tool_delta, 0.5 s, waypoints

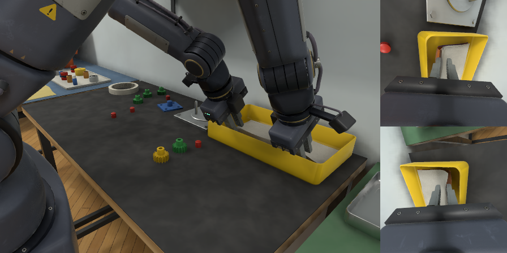R 234 284 497, 39 85 35, -64 53 -56, 14. L 115 284 632, 40 85 36, 63 -53 57, 14. Base. Camera 1144, 0 41 91, 100 1 0

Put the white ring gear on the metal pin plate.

R500499434488500500500 L501500434512499500500
